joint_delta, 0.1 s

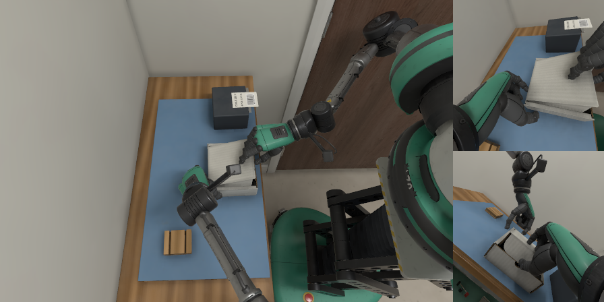R joints -9 67 -30 142 -19 -42 70, 386 -143 89, 48 16 -86, 81 29 51, 23, tips 16 21 124, 15 73 125, 7 44 71, -10 40 63, -21 39 57. L joints 79 22 -93 77 99 -46 4, 488 -74 60, -34 -17 -93, -62 78 9, 33, tips 15 -13 124, 15 -80 125, 6 -43 74, -10 -40 66, -21 -39 60. Torso joints 312. Base. Camera 436 240 799, 2 -50 -87, -100 -6 1

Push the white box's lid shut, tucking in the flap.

R503494494493503500495496t499501499i501494499m500500500r500500500l500500500 L500499501499501499498499t500500500i501502500m500500499l500500500 B500500500
